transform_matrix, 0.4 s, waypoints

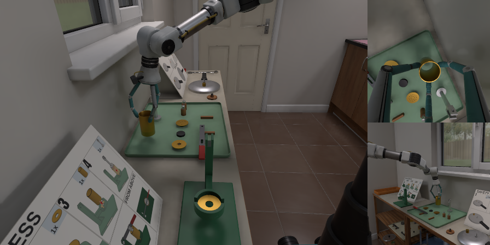R 697 -332 115, 17 -1 -99, 49 -87 9, 52, tips 0 -32 199, 29 17 199, -28 16 199. Base. Camera 535 448 525, 2 -87 -50, -100 0 -4
matrix: 0.854 0.491 0.172 0.697 0.499 -0.866 -0.005 -0.332 0.147 0.091 -0.985 0.115; gripper: 0.052; thumb: 0.000 -0.032 0.199; index: 0.029 0.017 0.199; middle: -0.028 0.016 0.199
base: 0.000 0.000 0.000

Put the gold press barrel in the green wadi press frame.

matrix: 0.535 0.836 0.127 0.673 0.838 -0.543 0.044 -0.205 0.106 0.082 -0.991 0.172; gripper: 0.037; thumb: 0.000 -0.017 0.196; index: 0.010 0.003 0.194; middle: -0.009 0.005 0.194
